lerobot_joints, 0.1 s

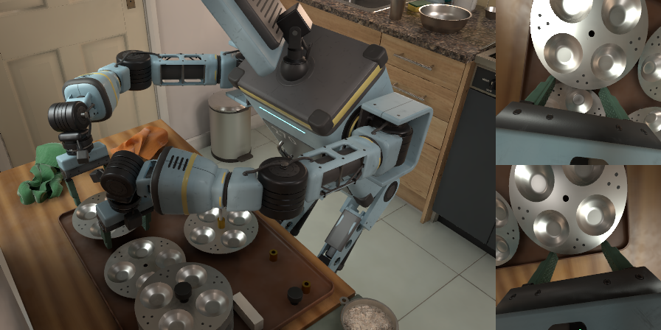R joints 130 34 -92 73 -75 84 -50, 629 -195 47, 0 24 -97, 100 -3 -1, 82. L joints 129 4 -90 53 -76 82 -42, 634 -18 47, -1 -25 -97, -100 2 1, 82. Torso joints 307. Base. Camera 911 746 796, -52 -62 -59, -77 64 0
{"right_j1.pos": 129.6, "right_j2.pos": 34.2, "right_j3.pos": -91.8, "right_j4.pos": 73.0, "right_j5.pos": -74.6, "right_j6.pos": 84.2, "right_j7.pos": -50.0, "right_grip.pos": 75, "left_j1.pos": 128.6, "left_j2.pos": 4.3, "left_j3.pos": -90.3, "left_j4.pos": 53.4, "left_j5.pos": -75.8, "left_j6.pos": 82.3, "left_j7.pos": -42.5, "left_grip.pos": 75, "t1.pos": 306.9, "forward.pos": 0.0, "left.pos": 0.0, "turn_left.pos": 0.0}

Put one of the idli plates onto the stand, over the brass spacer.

{"right_j1.pos": 132.1, "right_j2.pos": 36.4, "right_j3.pos": -90.6, "right_j4.pos": 80.8, "right_j5.pos": -73.9, "right_j6.pos": 84.9, "right_j7.pos": -43.0, "right_grip.pos": 75, "left_j1.pos": 130.9, "left_j2.pos": 9.2, "left_j3.pos": -89.2, "left_j4.pos": 63.3, "left_j5.pos": -74.9, "left_j6.pos": 83.3, "left_j7.pos": -38.0, "left_grip.pos": 74, "t1.pos": 307.0, "forward.pos": 0.0, "left.pos": 0.1, "turn_left.pos": 0.0}
